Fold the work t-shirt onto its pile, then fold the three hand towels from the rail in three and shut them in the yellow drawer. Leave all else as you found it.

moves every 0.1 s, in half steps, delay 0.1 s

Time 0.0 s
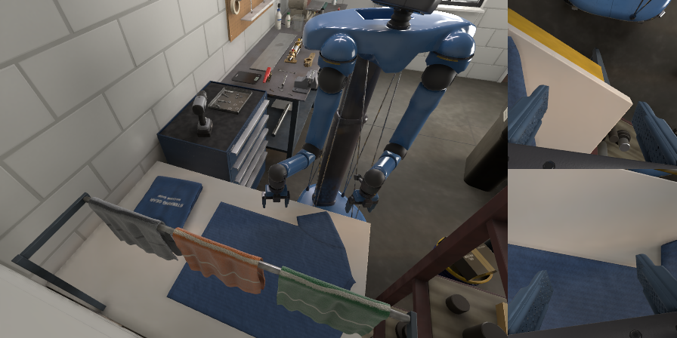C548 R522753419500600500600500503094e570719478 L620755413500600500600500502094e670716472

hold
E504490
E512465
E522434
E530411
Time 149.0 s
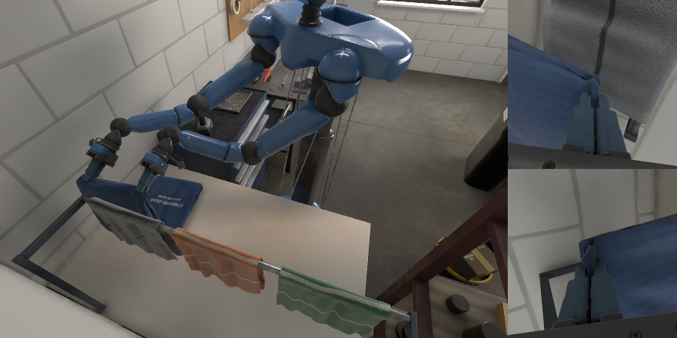C548 R347676392462539416509592538007e438658483 L399676380462539416491408462006e496682433

Re498520499 L500508500e496518500
hold
hold
R504498502
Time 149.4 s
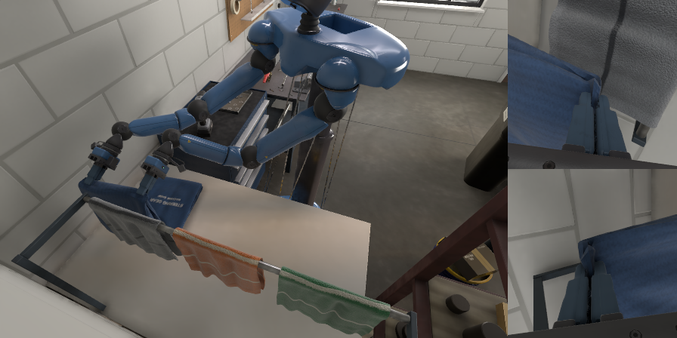C548 R347678392462539416509592538007e437661483 L399678380462539416491408462006e496684433

hold
L502500501
hold
hold
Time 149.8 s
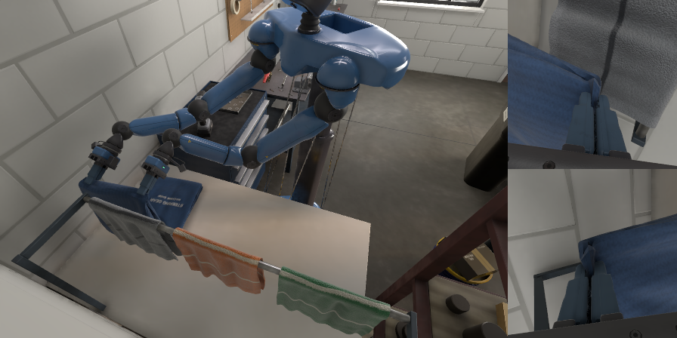C548 R347678392462539416509592538007e437661483 L399678380462539416491408462006e496684433

hold
hold
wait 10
R501508503 L502508501
R500518504 L503518504
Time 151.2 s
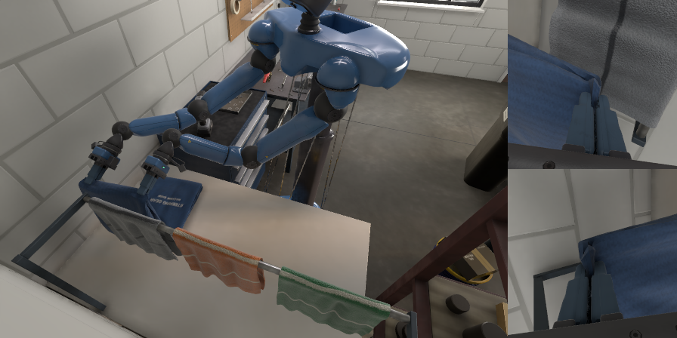C548 R347678392462539416509592538007e438661483 L399678380462539416491408462006e496685433

R499526506 L502526505
R500532509502498501500 L502532510
R501538516 L504538515503498499500
R503540521504500500500 L505540522505498498500
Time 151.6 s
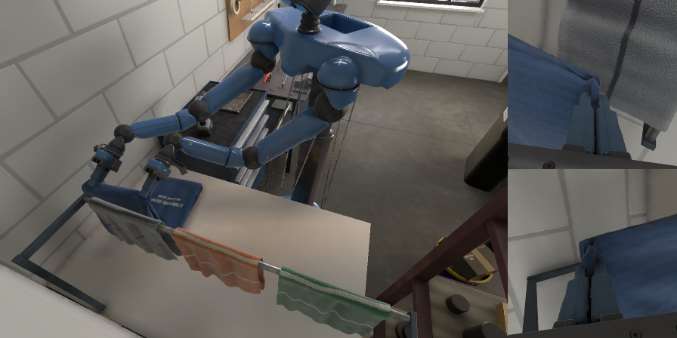C548 R347684393463539416509592539007e438662484 L399684381462539416491408462006e497686433

R506534529507500499500 L506534529507500499500
R509530536509500500500 L509530536509500500500
R509526540510500498500 L512526539510500498500
R511524541510500498500 L511524541510500498500
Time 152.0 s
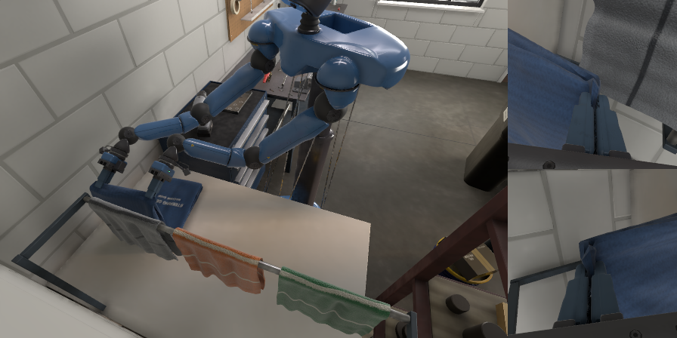C548 R348692399463543418509590543007e439669487 L400692387463543418490410457006e499688436

R511522541510500498500 L509522540512500499500
R509526540512500497500 L510526538512500497500
R508528537512500497500 L510528538512500497500
R509530536512500497500 L510530538512500497500
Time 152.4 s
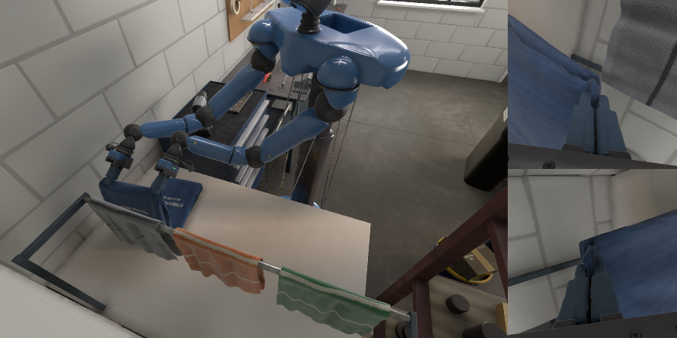C548 R350697408464551422512586550007e442676492 L403697396464551422489414450006e501690438

R509530536512500497500 L511530537512500497500
R508530537514500498500 L510530538515500496500
R510532538514500498500 L508530537515500496500
R508532537514500498500 L509532536515498496500
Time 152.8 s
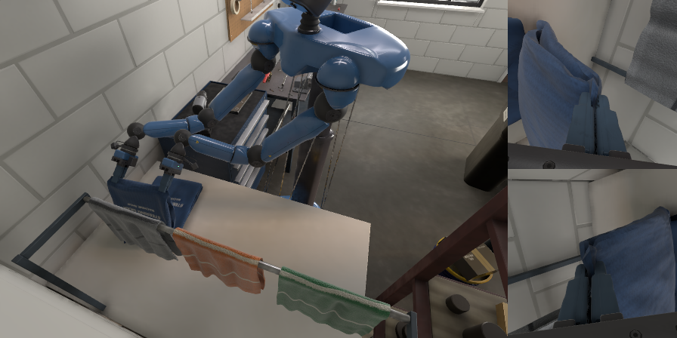C548 R352704417465559427513580558007e444680495 L405704404465559427486420441006e502691441

R509532536515500496500 L509532536515500496500
R509532536515500496500 L508532537515500496500
R509532536515500496500 L510532538514500498500
R508532537515500496500 L511532537514500498500
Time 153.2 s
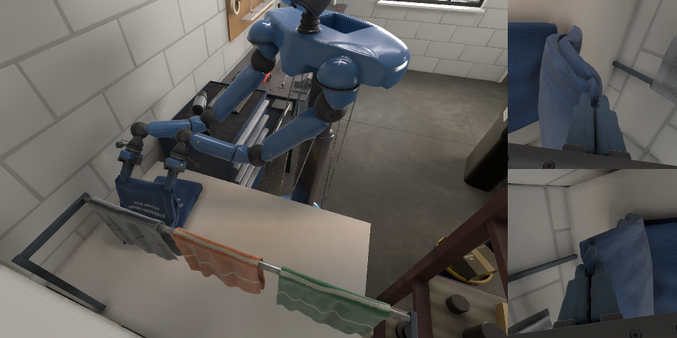C548 R354713426467568435516572568007e446684498 L407713413468569435484429432006e503692443

R508532537515500496500 L509532536515500496500
R509532536515500496500 L509532536515500496500
R507532535514500498500 L509532536515500496500
R509534536514500498500 L509534536513500495500
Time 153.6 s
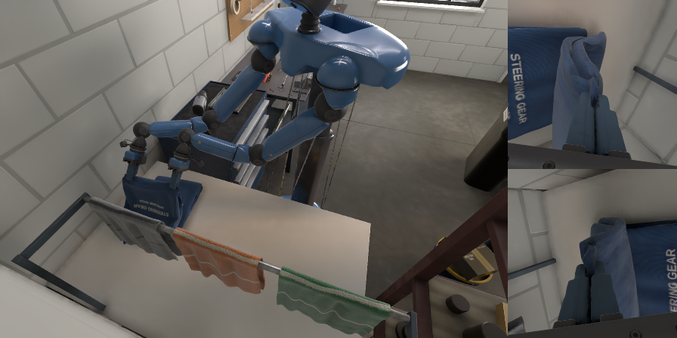C548 R356720434469576443518564575007e447687500 L409720421469576443483437424006e504693444

R509534536514500498500 L509532536512500497500
R509532536515500496500 L509532536514500498500
R507532535513500495500 L507532535514500498500
R507534535512500497500 L507534535512500497500
